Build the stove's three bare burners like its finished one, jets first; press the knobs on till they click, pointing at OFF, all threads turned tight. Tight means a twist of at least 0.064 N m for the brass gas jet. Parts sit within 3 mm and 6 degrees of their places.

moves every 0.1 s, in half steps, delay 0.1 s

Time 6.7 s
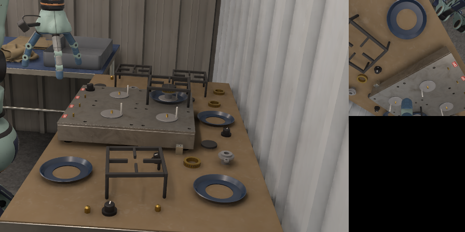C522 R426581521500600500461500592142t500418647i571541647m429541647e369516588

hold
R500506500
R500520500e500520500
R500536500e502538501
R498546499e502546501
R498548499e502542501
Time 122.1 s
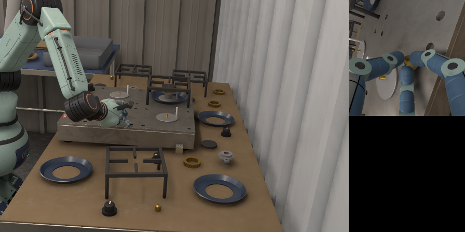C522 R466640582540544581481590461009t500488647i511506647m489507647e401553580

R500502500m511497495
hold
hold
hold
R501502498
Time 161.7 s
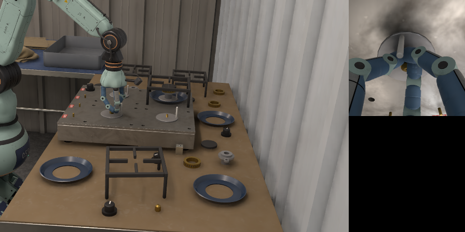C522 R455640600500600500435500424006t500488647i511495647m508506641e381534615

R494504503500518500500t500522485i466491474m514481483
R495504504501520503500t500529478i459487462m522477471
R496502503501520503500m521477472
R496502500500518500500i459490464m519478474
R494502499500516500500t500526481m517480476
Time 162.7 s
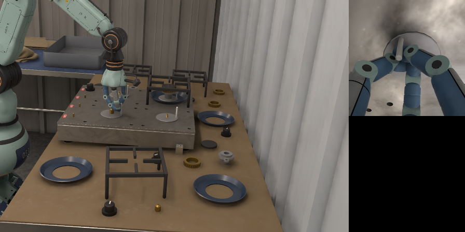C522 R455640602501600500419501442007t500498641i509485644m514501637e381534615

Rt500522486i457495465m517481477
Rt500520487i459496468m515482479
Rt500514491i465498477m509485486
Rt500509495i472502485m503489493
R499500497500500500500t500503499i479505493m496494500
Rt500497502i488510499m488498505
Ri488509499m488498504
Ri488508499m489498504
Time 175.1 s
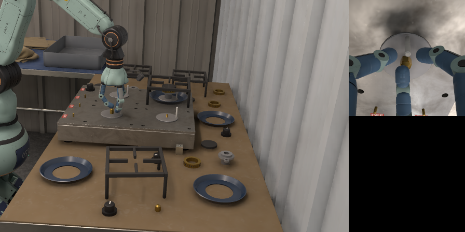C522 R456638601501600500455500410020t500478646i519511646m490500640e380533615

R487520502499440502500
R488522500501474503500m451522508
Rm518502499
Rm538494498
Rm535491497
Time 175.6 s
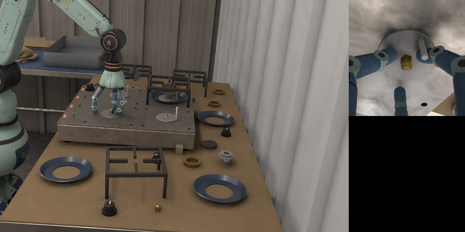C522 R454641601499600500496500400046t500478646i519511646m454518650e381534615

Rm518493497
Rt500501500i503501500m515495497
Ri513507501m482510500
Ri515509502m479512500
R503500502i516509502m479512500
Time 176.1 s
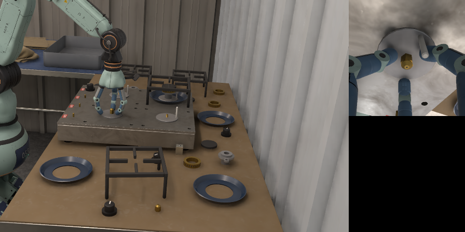C522 R454641601499600500495500400048t500479646i526515647m459519650e381534615

Ri515509500m490508497
Ri516510499m501501498
Ri514508498m505500498
Ri508505499m505499499
Ri503502500m503500499
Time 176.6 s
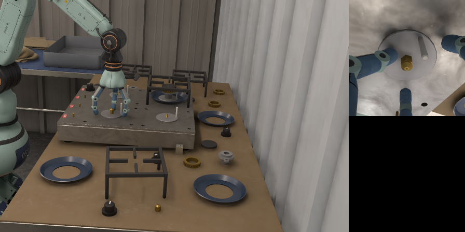C522 R454641601500600500496500400073t500479646i548528647m449527648e381534615

hold
Ri499499500
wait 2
R495500502500458500500
R489498503500414500500
R490498497500400500500
R493498492500400500500
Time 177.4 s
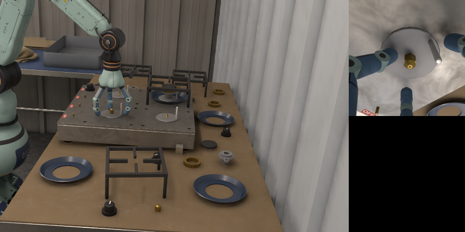C522 R452640601500600500536500407073t500479646i549528647m451527647e380533615

R498500487500400500500
R503502486500408500500
R519502487500442500500
R528500491500488500500
R516500495500546500500
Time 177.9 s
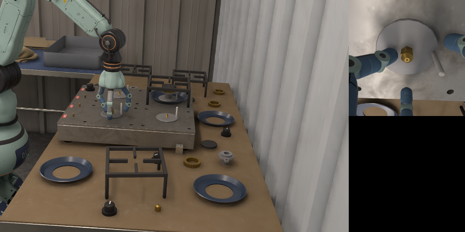C522 R454640598500600500589500454073t500479646i549528647m451527647e380534615

R498500499500592500500
R496500503500610500500t500506499
R498500503500614500500t500509499
R502500501498616499500t500509498
R499500497498616499500t500512496
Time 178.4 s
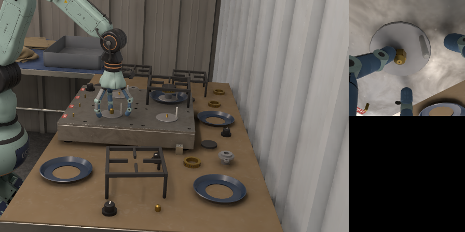C522 R454640598499600500532501405074t500476648i549528647m451527647e381534615

R497500494500616500500t500513495
R496500491500608500500t500512494
R495500493500566500500
R497500496498518499500t500509495
R503500511498474499500t500508496
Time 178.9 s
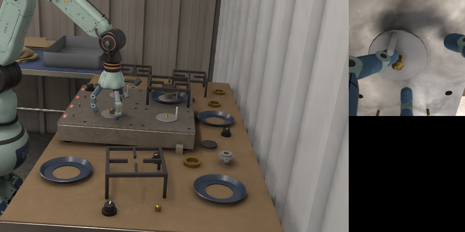C522 R454641598500600501443501418072t500480646i549528647m451527647e381534615

R509500525500440500500t500506497
R501500519500426500500t500502499
R493502505500430500500t500495502
R493502501500456500500t500494503
R497500501
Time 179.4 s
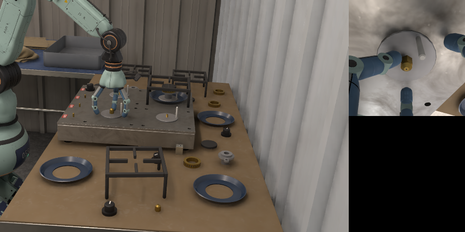C522 R454641601500600500493500400070t500483645i549528647m451527647e381534615

hold
Rt500499501
R500500500500496500500
R495498502500468500500t500499500
R489498503500442500500
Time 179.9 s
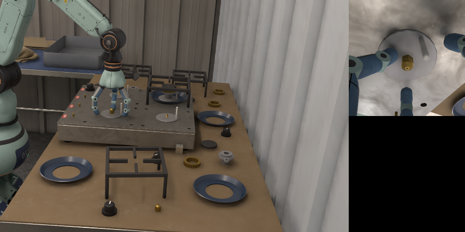C522 R454641601500600500500500400072t500479647i549528647m451527647e380533615

R489498496500430500500
R492500489500432500500
R505500480500458500500
R517500478500492500500
R514502487500540500500
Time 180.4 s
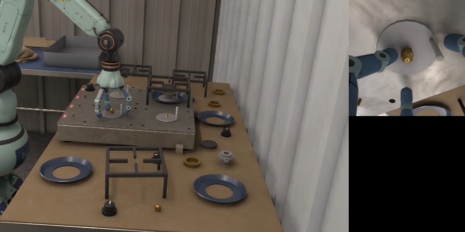C522 R453640598500600500549500413073t500479646i549528647m451527647e379533615

R504500500500580500500
R501500503500598500500t500507499
R500500500500600500500t500510498
R499500497500600500500t500511497
R499500493499594502500t500514495
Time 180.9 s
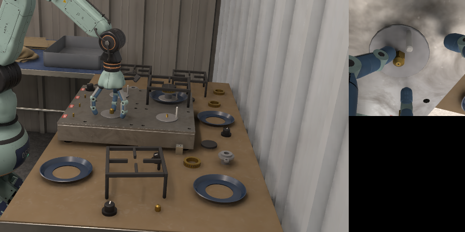C522 R454640598500600500475500403074t500477648i549528647m451527647e380534615

R497500494499560502500t500512494
R499500497500516500500
R505500512500472500500t500509495
R509500525500440500500t500506496
R500500521500428500500t500501499
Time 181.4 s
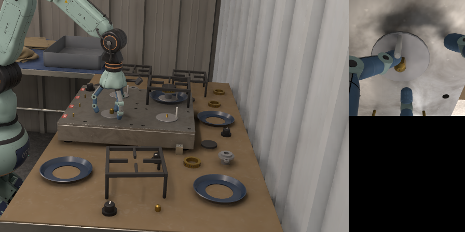C522 R455641599500600500457500410068t500485644i549528647m451527647e381534615

R492502507500430500500t500494503
R493502501500456500500t500493504
hold
hold
R495498502500470500500
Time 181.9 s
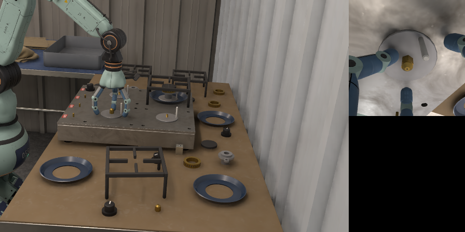C522 R454641601500600500496500400072t500480646i549528647m451527647e381534615

R488498500500438500500t500499500
R487498495500428500500
R492498489500434500500
R506500481500458500500
R517502478500492500500
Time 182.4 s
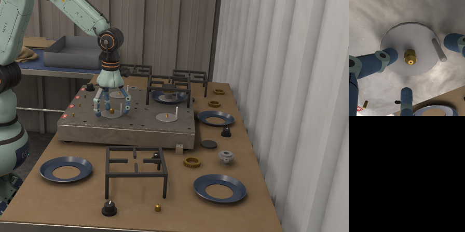C522 R452640600500600500547500412073t500479647i549528647m451527647e379533615

R513502489500540500500
R503498502500580500500t500502500
R503500504500598500500t500507498
R502500501500600500500t500510497
R500500496500602500500t500512496
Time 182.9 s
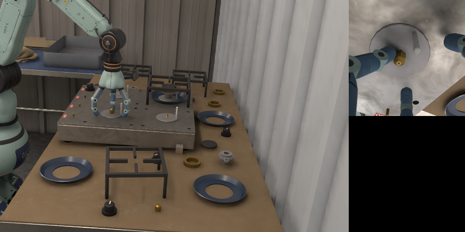C522 R454641598500600500493500400075t500476648i549528647m451527647e381534615

R498500492500594500500t500513495
R495500493500558500500t500511495
R497500498500516500500
R504500514499472502500t500509495
R509500525497440501500t500508496
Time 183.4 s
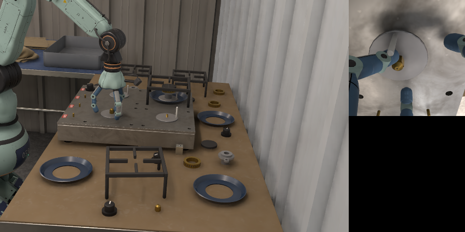C522 R454641598500600501446501416071t500481646i549528647m451527647e381534615

R503500520500428500500t500503499
R494502506500430500500t500495503
R494502499500458500500t500492504
hold
R500500500500498500500
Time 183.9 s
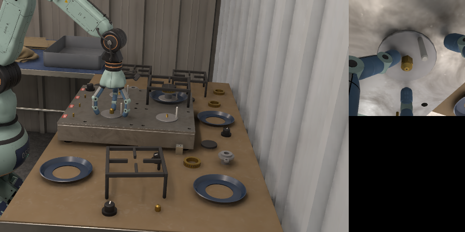C522 R454641601500600500495500400071t500481646i549528647m451527647e381534615

hold
hold
R492498502500470500500
R487498502500438500500
R489498496501428498500
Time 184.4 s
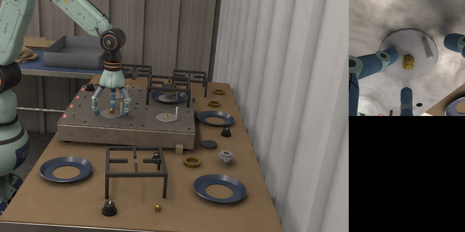C522 R453641601500600500512500401072t500480647i549528647m451527647e380533615

R492500489502434501500
R506500481502460501500
R518500476500492500500
R512500486500540500500
R502500501500580500500t500502499
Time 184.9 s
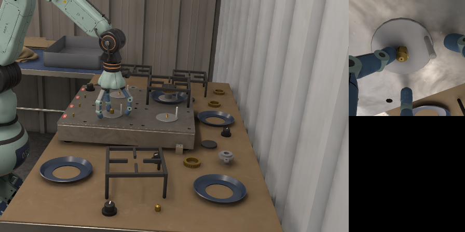C522 R453640597499600500544501410075t500476648i549528647m451527647e381534615

R503500504498596499500t500507497
R502500501497600501500t500510496
R500500496500602500500t500512495
R499500493500596500500t500514495
R497500494500558500500t500513495
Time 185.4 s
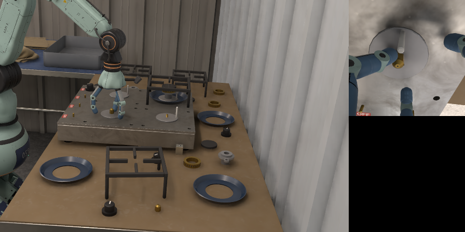C522 R454640598500600501457501410073t500479646i549528647m451527647e381534615

R499500497500516500500t500511496
R505500512500474500500t500509497
R509500525500442500500t500507498
R501500519500426500500t500501500
R493502505500430500500t500494502
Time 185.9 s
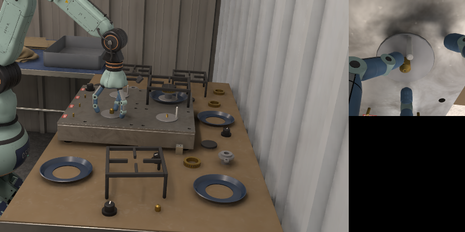C522 R455641601500600501470501405067t500487644i549528647m451527647e381534615

R493502501500458500500t500493502
R497500501500486500500t500495502
R500500500t500497501
hold
R500500500500496500500
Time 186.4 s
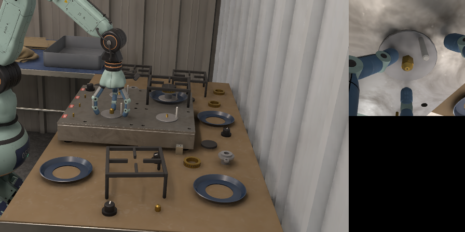C522 R454641601500600500496500400072t500480647i549528647m451527647e381534615

R495498502500470500500
R487498502500442500500
R489498496500430500500
R492500489500432500500
R506500481500458500500
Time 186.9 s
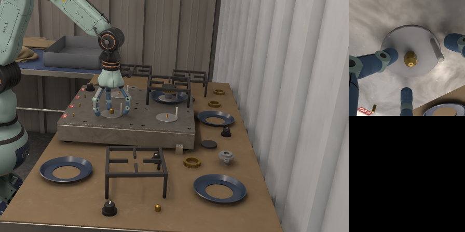C522 R452640601500600500538500408073t500479647i549528647m451527647e379533615

R517500478500494500500
R512500486500540500500
R503500499500580500500t500502499
R503500504498598499500t500507498
R502502501500602500500t500511496
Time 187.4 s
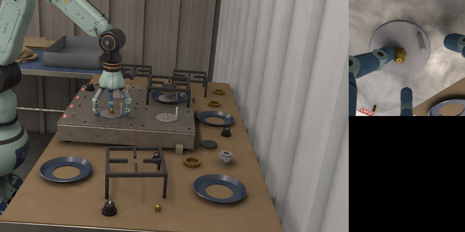C522 R453640598500600500512500401075t500476648i549528647m451527647e381534615

R500500496500602500500t500513495
R498500492500594500500t500514494
R497500494500558500500t500513494
R498500499499516502500t500512495
R505500512499474502500t500511496
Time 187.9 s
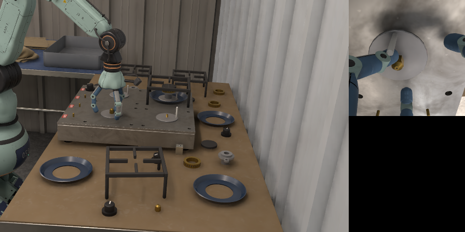C522 R454640598500600501443501418072t500480646i549528647m451527647e380534615

R509500525500440500500t500508498
R501500519500426500500t500502500
R493502505500430500500t500493503
R493502501501458498500t500492503
R497500501500486500500t500494502
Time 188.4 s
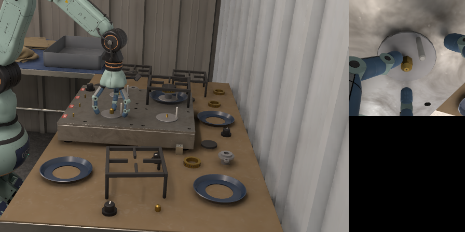C522 R454641601500600500493500400070t500484646i549528647m451527647e381534615

R500500500500498500500
hold
Rt500499500
R499498502500496500500
R495498502500470500500
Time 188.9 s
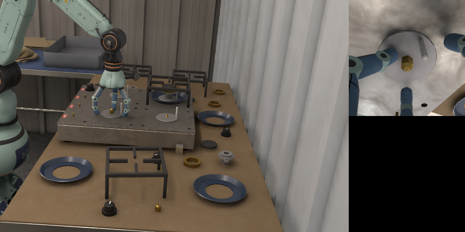C522 R454641601500600500496500400072t500479647i549528647m451527647e381534615

R488498500500442500500
R487498495500428500500
R492500489500432500500
R506502481500460500500
R517500478500492500500
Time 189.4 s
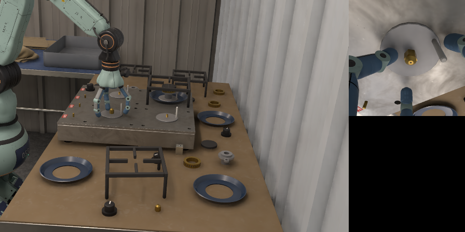C522 R452640600500600500547500412073t500479647i549528647m451527647e379533615

R511500488500540500500
R503500499500580500500t500502499
R503500504500596500500t500507497
R503500502500602500500t500511496
R500500496500602500500t500513495
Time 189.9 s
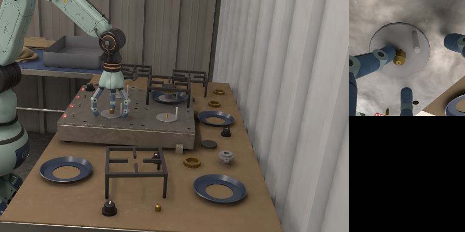C522 R453641598500600501493501400075t500476647i549528647m451527647e381534615

R498500492499594502500t500513495
R497500494499558502500t500512495
R499500497500516500500
R505500512500472500500t500510496
R508500527500440500500t500507498
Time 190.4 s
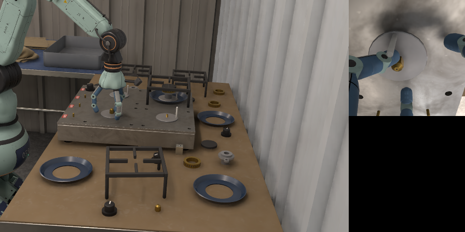C522 R454641598500600501446501416070t500482645i549528647m451527647e381534614

R500500521500428500500t500501500
R493502505500430500500t500493503
R494502499500458500500t500492503
R497500501500486500500
hold
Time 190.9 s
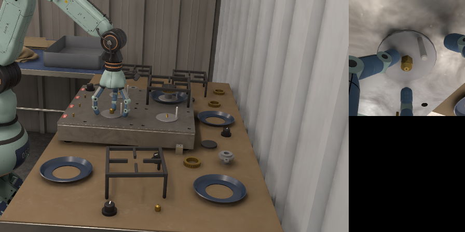C522 R454641601500600500495500400072t500481646i549528647m451527647e381534615

R500500500
Rt500498500i492495500m509496500
Ri492496500m508496500
Rt500498500i493496501m507496501
Ri495497501m506497501
Ri495497501m506497501
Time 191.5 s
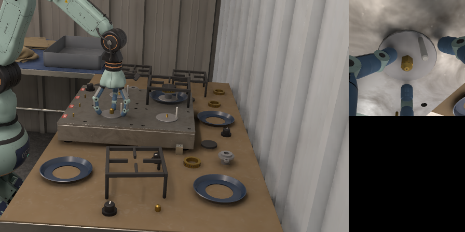C522 R454641601500600500496500400063t500478647i542524647m459524647e381534615

Ri494497500m507496500
Ri494497500m507496500
Ri494496500m507496500
Ri494497500m507496499
Ri494497500
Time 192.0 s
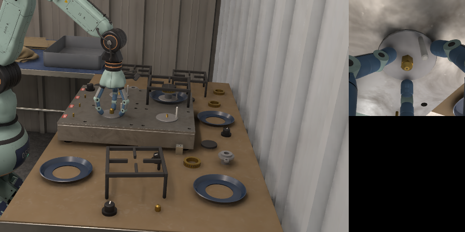C522 R454641601499600500496500400052t500477647i534520648m466520649e381534615

Ri494497500m506496499
Ri494496500
Ri494496500
Rt500505500i493496499m506496499
Ri493496499m506496499
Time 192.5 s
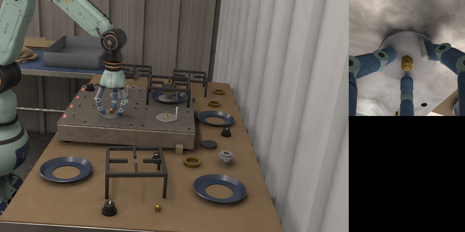C522 R454641601500600500496500400040t500477647i525514648m472516648e381534615

Rt500505500i494496499m506497499
Rt500505500i495497500m505497500
Rt500505500i495497500m505498500
Rt500505500i495497500m505498500
Rt500505500i495497500m505497500
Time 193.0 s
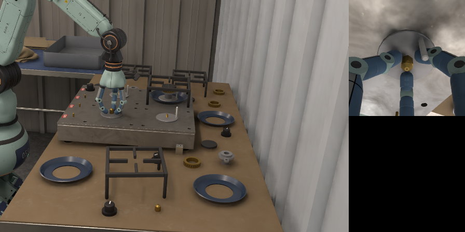C522 R454641601500600500496500400022t500485647i516509647m480511647e381534615

Rt500501500i495497500m505497500
Rt500500499i495497499m505497499
Ri494497499m505497499
Rt500509496i491495495m508495496
Rt500522488i477488483m522487485
Rt500531480i467481469m534481471
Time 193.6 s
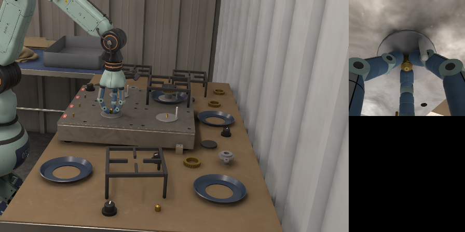C522 R454641601500600500496500400012t500486647i510505647m485508647e381534615

Rt500532478i465480466m535478468
Rt500530478i466481467
Rt500529479i467484470m534476468
Rt500529479i470491475m525470472
Ri470489472m515480482
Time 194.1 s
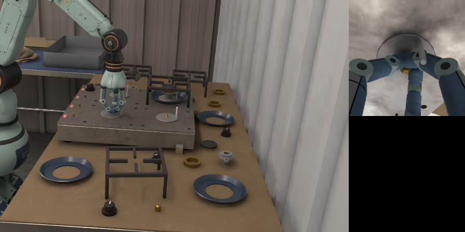C522 R455641601500600501495501400000t500493645i505497642m505508638e381534615

hold
hold
R492498498497498501500
R492498498497504501500
R492498498499512502500
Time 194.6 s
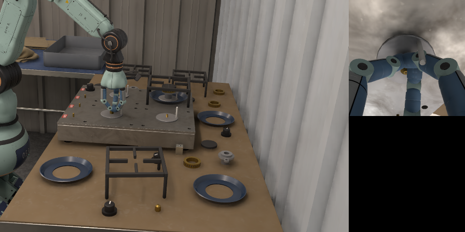C522 R455641601500600501493501400000t500493645i505496642m505508638e381534615

R492498498499514502500
R492498498499516502500i469490472
R492498498499516502500m514480482
R495498497499516502500i468491472
R495498497500518500500i468490472
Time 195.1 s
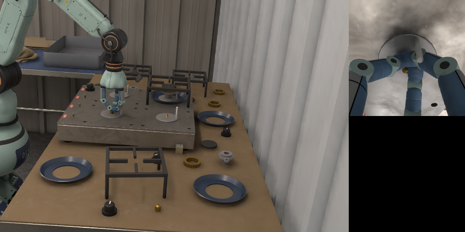C522 R455641601500600501478501402002t500493645i506494642m508508637e381534615

R495498497498518499500
R495498497497518501500
R495498497499518502500t500529479
R495498497500518500500m511482484
R495498497500518500500
